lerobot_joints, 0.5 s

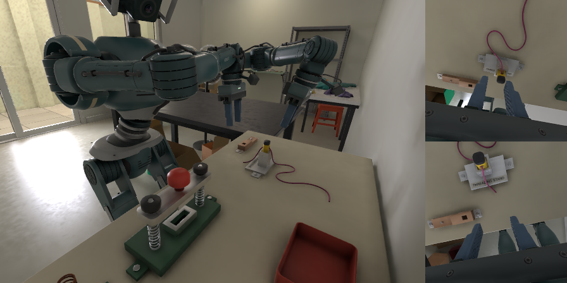R joints 93 -7 -82 94 86 -99 100, 346 121 145, 14 0 -99, 0 -100 0, 50. L joints 100 25 -92 69 107 -105 46, 513 146 167, -24 0 -97, -1 -100 0, 30. Torso joints 378. Base. Camera 647 -491 356, -49 78 -40, 84 54 3
{"right_j1.pos": 93.2, "right_j2.pos": -6.6, "right_j3.pos": -82.1, "right_j4.pos": 94.1, "right_j5.pos": 86.0, "right_j6.pos": -98.9, "right_j7.pos": 100.3, "right_grip.pos": 45, "left_j1.pos": 99.5, "left_j2.pos": 24.7, "left_j3.pos": -91.6, "left_j4.pos": 69.1, "left_j5.pos": 107.2, "left_j6.pos": -105.1, "left_j7.pos": 45.9, "left_grip.pos": 27, "t1.pos": 378.2, "forward.pos": 0.0, "left.pos": 0.0, "turn_left.pos": 0.0}

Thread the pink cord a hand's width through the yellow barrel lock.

{"done": true}
